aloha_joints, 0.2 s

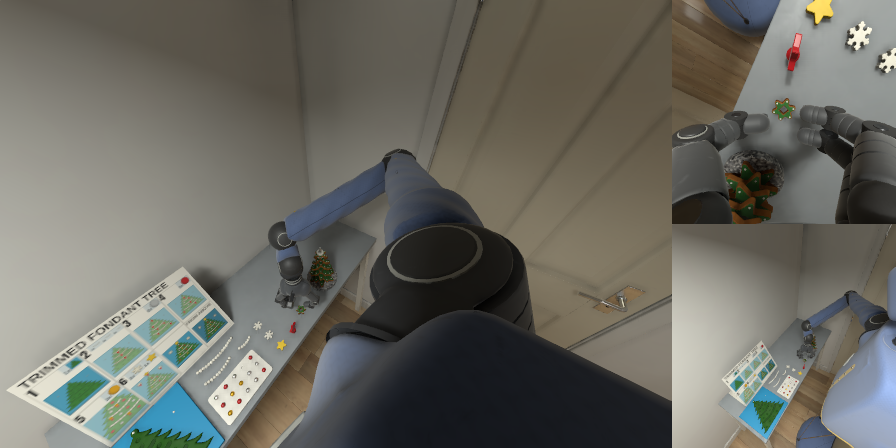R joints 59 65 -92 126 -72 -28 120, 469 -350 61, 0 1 -100, 89 45 0, 34, tips 0 -29 159, 15 28 160, -15 28 160. Torso joints 898. Base. Head -55 43. Camera 102 -77 899, 42 -60 -68, -82 -57 0
[1.033, 1.129, -1.600, 2.201, -1.262, -0.482, 2.097, 0.22, 0.000, -0.029, 0.159, 0.015, 0.028, 0.160, -0.015, 0.028, 0.160, 0.898, 0.000, 0.000, 0.000, -0.966, 0.743]

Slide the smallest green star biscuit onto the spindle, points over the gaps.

[1.028, 1.129, -1.600, 2.198, -1.255, -0.486, 2.091, 0.22, 0.000, -0.029, 0.159, 0.015, 0.028, 0.160, -0.015, 0.028, 0.160, 0.898, 0.000, 0.000, 0.000, -0.965, 0.743]
